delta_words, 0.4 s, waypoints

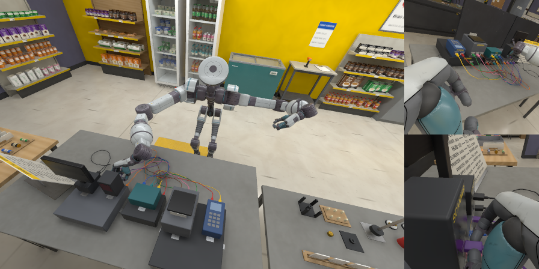R -446 910 533, -18 85 -49, -94 1 35, 2, tips 22 42 132, 27 72 136, 9 56 79. L 584 667 900, -68 64 35, 45 -1 89, 10, tips 24 -37 133, 26 -80 135, 9 -54 93. Base. Camera 1013, 6 67 74, 100 -9 0

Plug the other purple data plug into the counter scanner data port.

R right 1 near 1 tipaway 0 open 1t500499500i500501500m500500500 L right 0 open 1t499500500i500500500m500500500 B500500499
